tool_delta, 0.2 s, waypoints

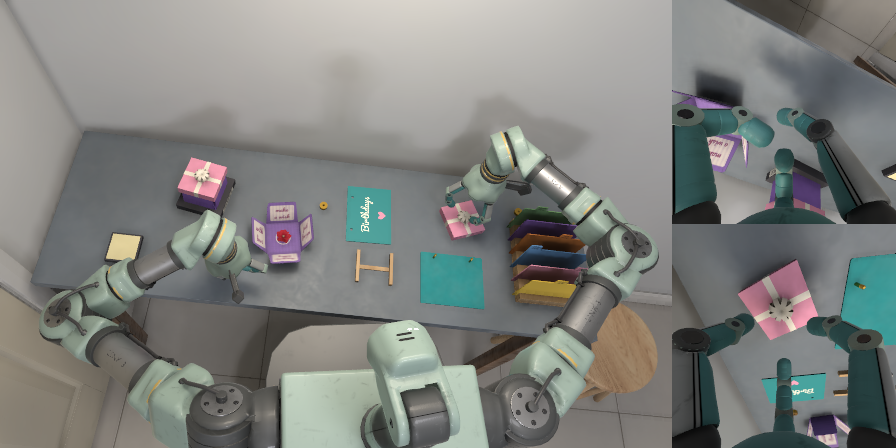R 427 1040 570, -2 100 -1, -64 -2 -77, 59, tips 0 -42 147, 30 17 147, -31 18 147. L -104 1073 403, 12 98 13, -64 17 -75, 9, tips 0 0 147, 16 -10 108, -17 -9 108. Base. Camera 1929, 10 90 44, 99 -11 0

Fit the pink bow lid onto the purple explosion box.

R508490504502502494492t500503499i497498499m503498499 L500500500500500500501t500501500i500500500m500500500 B500500500
